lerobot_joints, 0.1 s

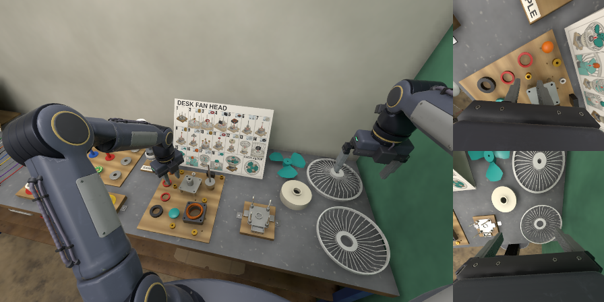R joints -18 17 -20 83 -14 80 1, 465 -280 284, 0 0 -100, -1 -100 0, 110. L joints 18 34 7 95 -31 51 65, 480 321 70, -1 0 -100, 85 -53 -1, 34. Torso joints 515. Base. Camera 53 16 711, 69 14 -71, 19 -98 0
{"right_j1.pos": -17.8, "right_j2.pos": 17.2, "right_j3.pos": -20.5, "right_j4.pos": 83.2, "right_j5.pos": -14.4, "right_j6.pos": 80.2, "right_j7.pos": 1.1, "right_grip.pos": 100, "left_j1.pos": 17.8, "left_j2.pos": 33.8, "left_j3.pos": 6.8, "left_j4.pos": 95.2, "left_j5.pos": -30.7, "left_j6.pos": 51.3, "left_j7.pos": 65.2, "left_grip.pos": 31, "t1.pos": 515.5, "forward.pos": 0.0, "left.pos": 0.0, "turn_left.pos": 0.0}

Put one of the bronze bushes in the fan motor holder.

{"right_j1.pos": -17.8, "right_j2.pos": 17.2, "right_j3.pos": -20.5, "right_j4.pos": 83.3, "right_j5.pos": -14.4, "right_j6.pos": 80.2, "right_j7.pos": 1.1, "right_grip.pos": 100, "left_j1.pos": 18.1, "left_j2.pos": 35.0, "left_j3.pos": 6.6, "left_j4.pos": 95.9, "left_j5.pos": -31.9, "left_j6.pos": 49.1, "left_j7.pos": 67.4, "left_grip.pos": 31, "t1.pos": 515.6, "forward.pos": 0.1, "left.pos": 0.0, "turn_left.pos": 0.0}
